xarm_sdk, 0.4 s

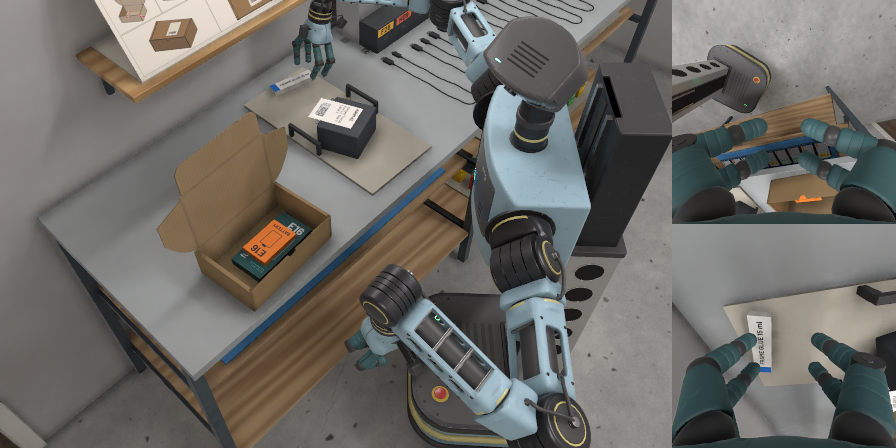R 518 -503 78, 20 14 -97, -65 76 -2, 56, tips 19 -36 131, 19 36 131, -19 36 131, -19 -36 131. L 298 358 150, -1 -14 -99, 87 49 -8, 28, tips 19 22 109, 19 -22 109, -19 -22 109, -19 22 109. Base. Camera 317 868 1122, 7 -62 -78, -100 -7 -3
right.set_servo_cartesian([517.5, -503.5, 77.9, -178.6, 14.3, -139.1])
right.set_gripper_position(426)
right.move_thumb(18.5, -36.0, 131.3)
right.move_index(18.6, 36.1, 130.8)
right.move_middle(-18.6, 36.1, 131.0)
right.move_ring(-18.6, -35.7, 131.0)
left.set_servo_cartesian([297.8, 358.3, 150.4, -175.2, 6.8, 120.0])
left.set_gripper_position(214)
left.move_thumb(18.7, 22.2, 109.2)
left.move_index(18.6, -22.2, 109.1)
left.move_middle(-18.6, -21.9, 109.4)
left.move_ring(-18.6, 21.8, 109.3)
base.move(0.0, 0.0, 0.0)

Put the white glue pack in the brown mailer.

right.set_servo_cartesian([526.1, -514.0, 68.1, -178.3, 12.6, -140.2])
right.set_gripper_position(425)
right.move_thumb(18.5, -35.5, 131.3)
right.move_index(18.6, 36.0, 131.0)
right.move_middle(-18.6, 36.0, 131.2)
right.move_ring(-18.6, -35.7, 131.1)
left.set_servo_cartesian([297.1, 358.6, 150.6, -175.2, 6.8, 120.0])
left.set_gripper_position(210)
left.move_thumb(18.7, 21.7, 109.5)
left.move_index(18.6, -22.3, 109.4)
left.move_middle(-18.6, -21.8, 109.5)
left.move_ring(-18.6, 21.7, 109.4)
base.move(0.1, -0.1, 0.0)
